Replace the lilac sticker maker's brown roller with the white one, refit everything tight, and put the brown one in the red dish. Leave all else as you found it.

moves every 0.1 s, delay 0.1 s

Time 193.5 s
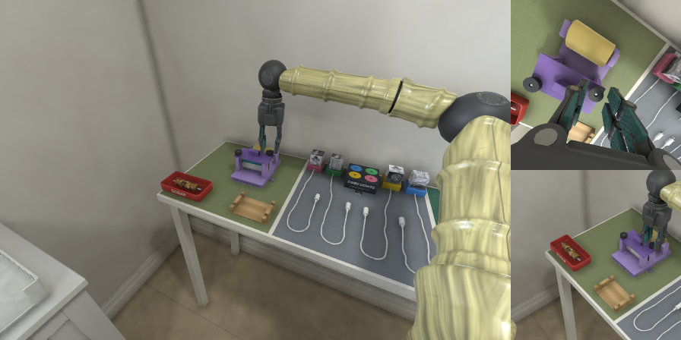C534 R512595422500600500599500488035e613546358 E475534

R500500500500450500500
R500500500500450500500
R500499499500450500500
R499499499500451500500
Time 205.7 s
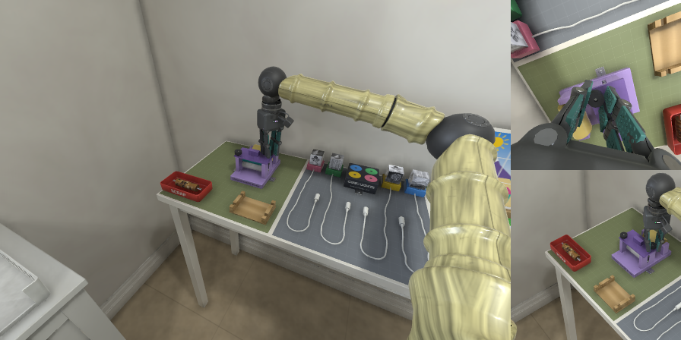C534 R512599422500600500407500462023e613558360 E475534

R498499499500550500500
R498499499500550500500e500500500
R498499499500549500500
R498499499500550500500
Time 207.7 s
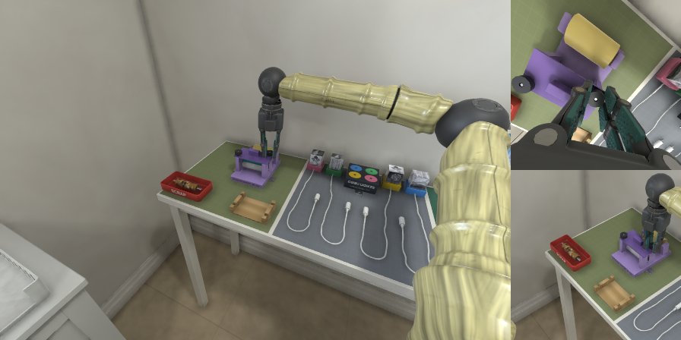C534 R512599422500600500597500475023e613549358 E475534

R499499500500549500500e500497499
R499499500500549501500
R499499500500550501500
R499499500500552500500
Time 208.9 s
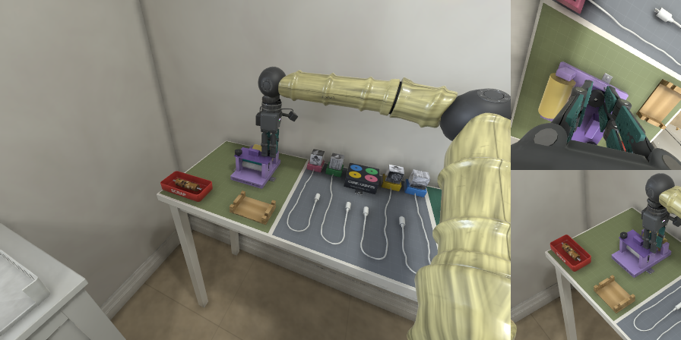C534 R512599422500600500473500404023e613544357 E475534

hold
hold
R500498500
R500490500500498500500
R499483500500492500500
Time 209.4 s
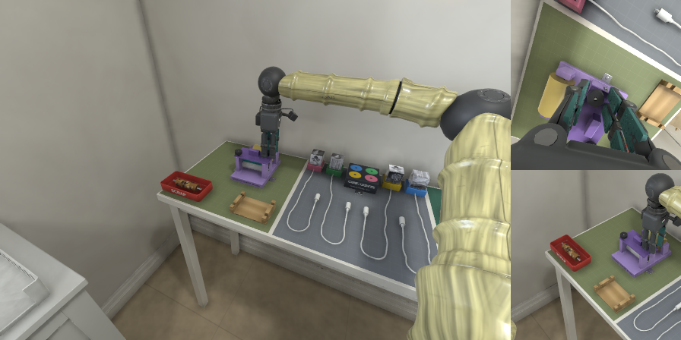C534 R512599422500600500473500404035e613544357 E475534

R499487499500473500500
R499496499500456500500e501506502
R500501500500451500500e501509503
R500501500500451500500
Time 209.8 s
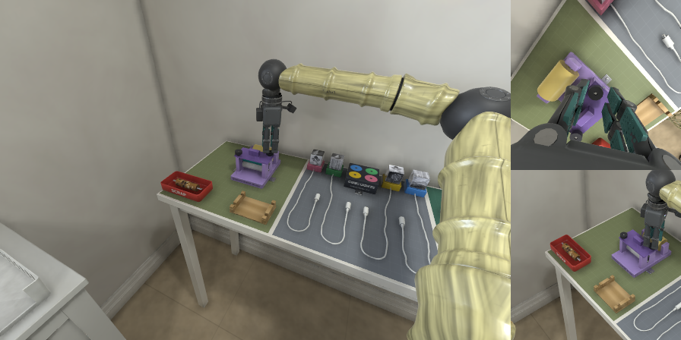C534 R512594422500600500511500401035e613544357 E475534

R500499499500450500500
R499499499500450500500
R499500499500451500500e500507502
R500500500500450500500
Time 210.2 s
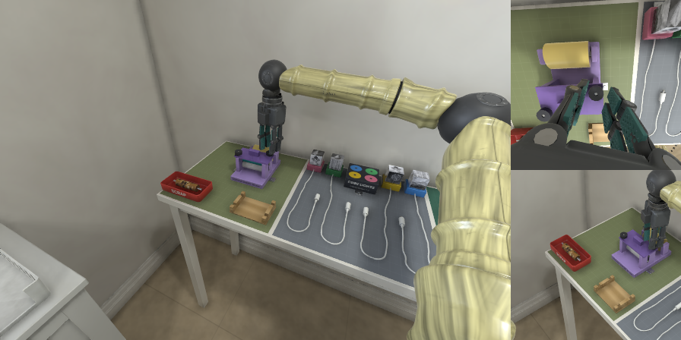C534 R512595422500600500576500435035e613546358 E475534

R500499500501450500500
R499499499501451500500
R499500499500451500500e500506502
R500500500500450500500
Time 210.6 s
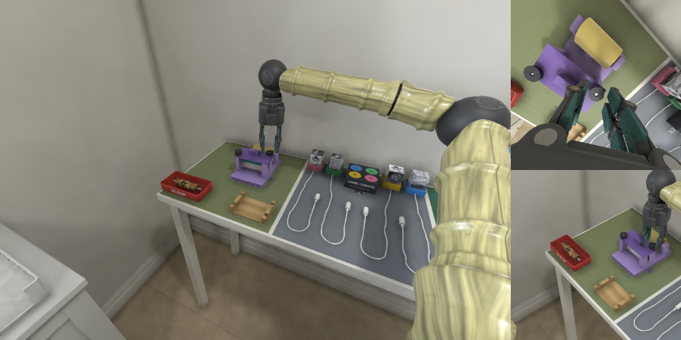C534 R512594422500600500600500505035e613548358 E475534

R500500500500450500500
R500499499500451499500
R499499499500451500500e500506502
R499500499500450500500
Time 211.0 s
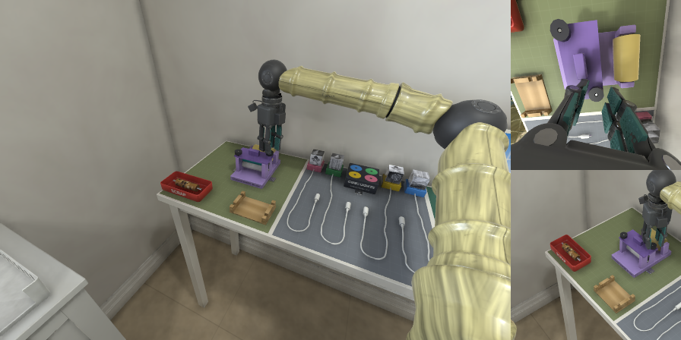C534 R512595422500600500569500573035e613550359 E475534

R500501500500451500500
R499500500500451500500
R499499499500451500500e501507501
R500502499500459500500
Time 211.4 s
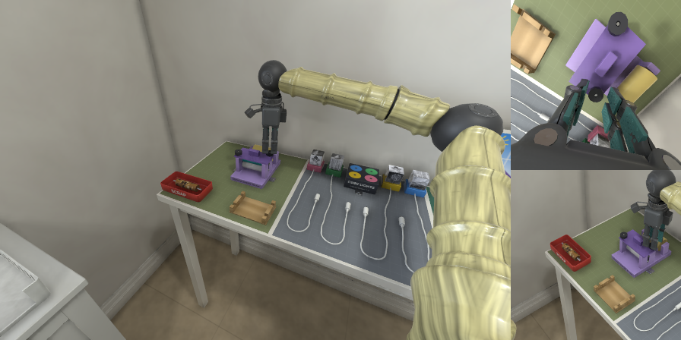C534 R512595422500600500500500600035e613552359 E475534

R500509500500477500500
R499512500500492500500
R499508500
R500503500
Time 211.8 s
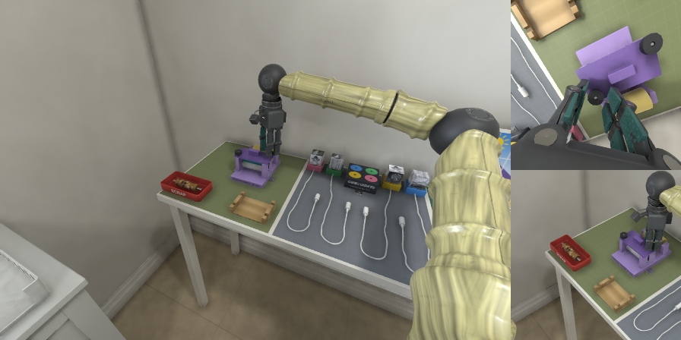C534 R512598422500600500461500592035e613555360 E475534

R500501499
hold
hold
R499499500501500500465
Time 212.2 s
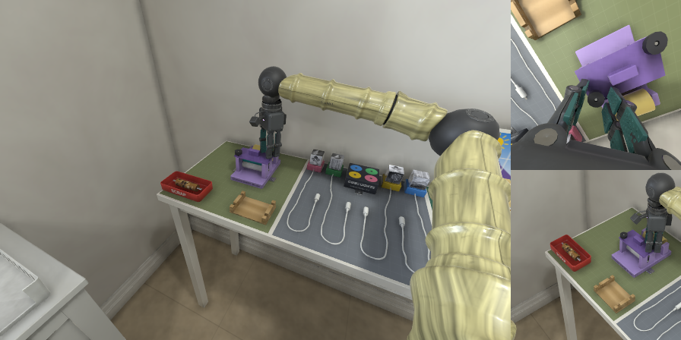C534 R512599422500600499461500592035e613555360 E475534

hold
hold
hold
R499500499500502500500
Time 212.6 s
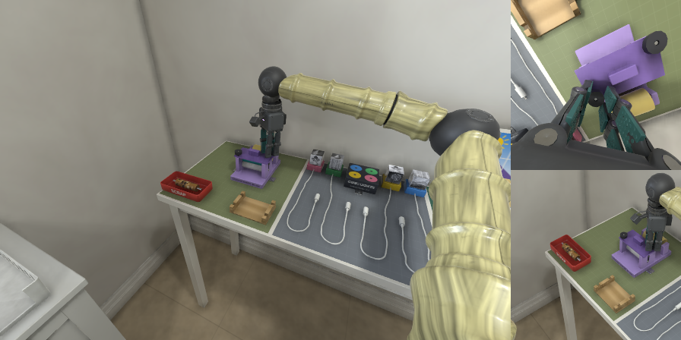C534 R512599422500600500461500592023e614555360 E475534

R498500499500517500500
R498500499500536500500
R498500499500545500500
R498500499500547500500e499498500
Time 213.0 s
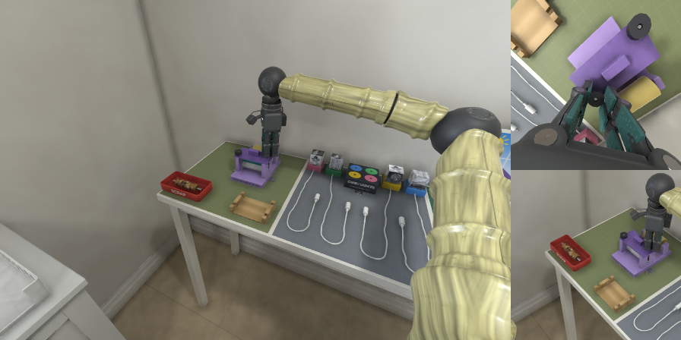C534 R512599422500600500496500600023e613554360 E475534

R498500499500548500500
R498500499500547500500
R498500499500547501500
R498500499500547501500e499497500
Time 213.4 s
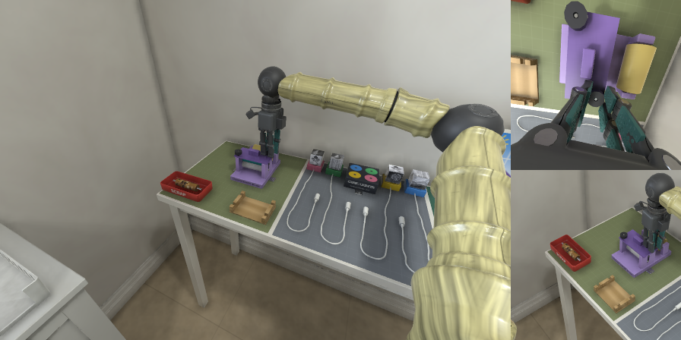C534 R512599422500600500562500578023e613552359 E475534

R498500499500541501500
R498500499500536501500
R498500499500533500500
R498500499500532501500e500500500
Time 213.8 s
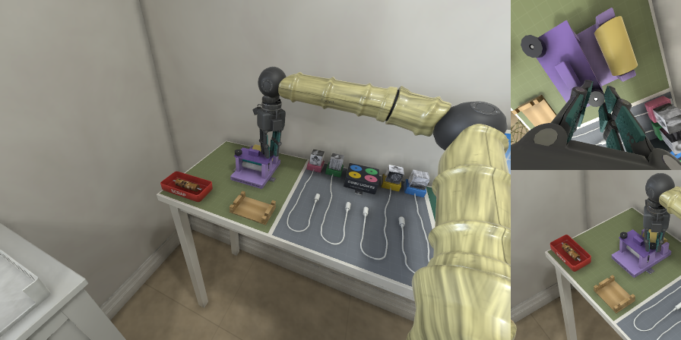C534 R512599422500600500597500525023e613550359 E475534

R499500499500532501500
R499500499500533501500
R499500499500533501500
R498500499500533500500
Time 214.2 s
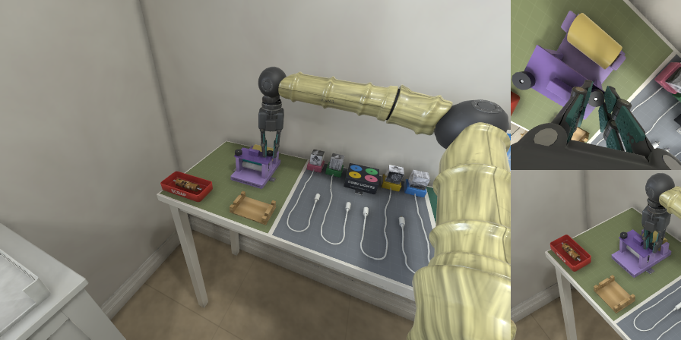C534 R512599422500600500599500484023e613550358 E475534

R499500499500533500500e499499500
R499499499500533501500
R499499499499534501500
R499499499499533500500
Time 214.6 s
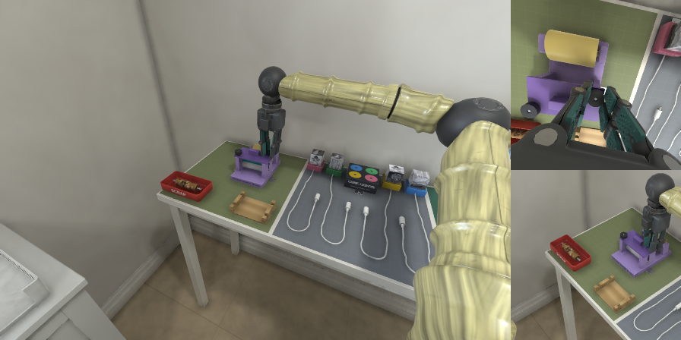C534 R512599422500600500581500441024e613549358 E475534

R499499499500523500500
hold
hold
R499499499500503500511
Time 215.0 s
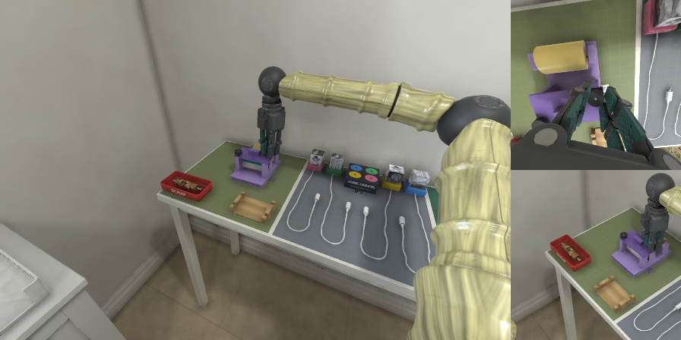C534 R512599422500600500565500424024e613547358 E475534

hold
hold
hold
R497498500501500500506
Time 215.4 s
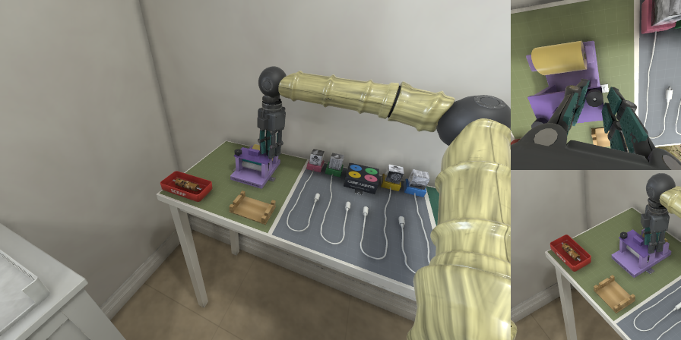C534 R513599422500600500563500423035e613547358 E475534

R497489500503496501500
R498478498505491502511
R502469489508485502500e514497490
R507464477511480502513e524501484
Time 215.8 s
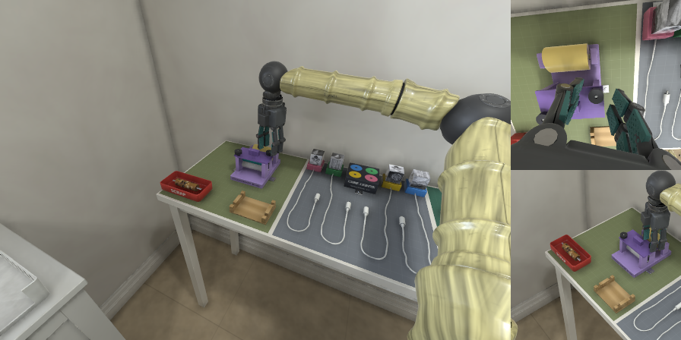C534 R512594421499600505570504429053e614546356 E475534

R514470468512479501500
R519476461512479500512
R520478457513478498500
R519477456513478497510
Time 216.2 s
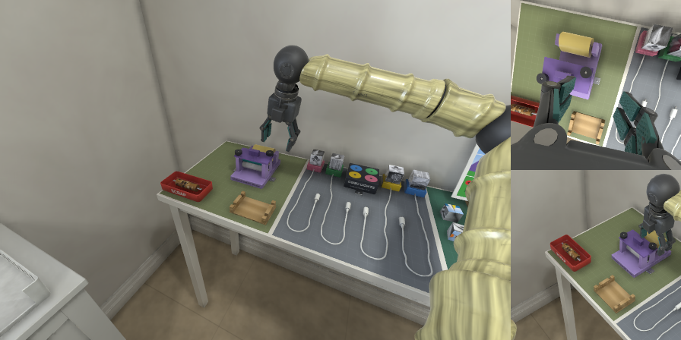C534 R520580404493597525591517461076e631549344 E475534

R517478459512480497500
R516481464511483497504
R512487473508487497500
R508491482505492497500
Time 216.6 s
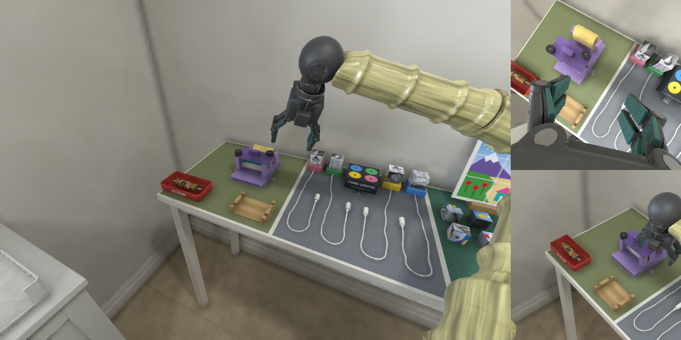C534 R526572390489592539598517487090e641553336 E475534

R503495491502496498500
hold
hold
hold
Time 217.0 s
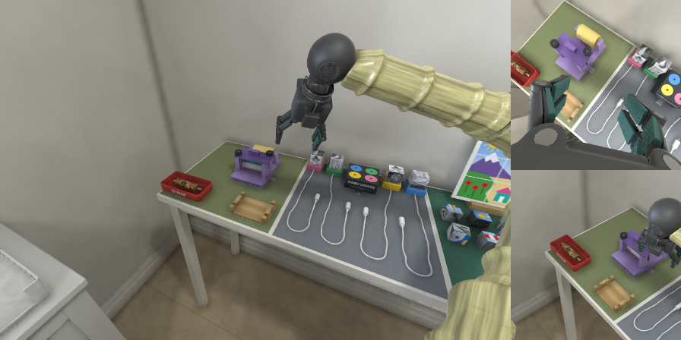C534 R527570386489591541599515493090e644554333 E475534

hold
hold
hold
hold
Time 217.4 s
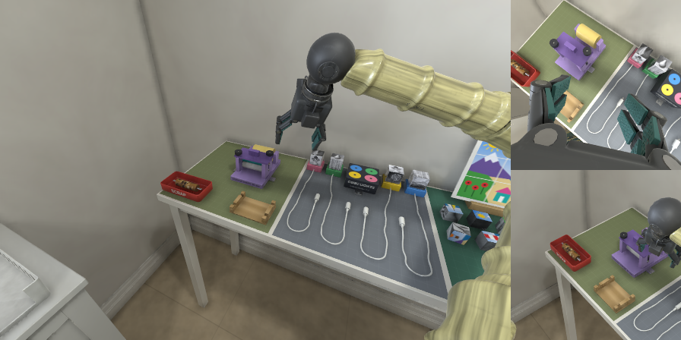C534 R527570386489591541599515493090e643554333 E475534

hold
hold
hold
hold
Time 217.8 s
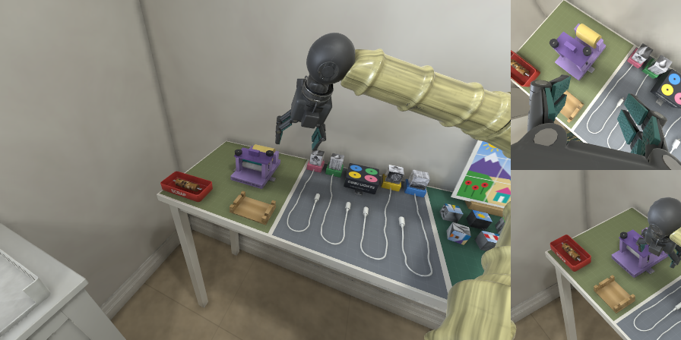C534 R527570386489591541599515492090e643554333 E475534

done
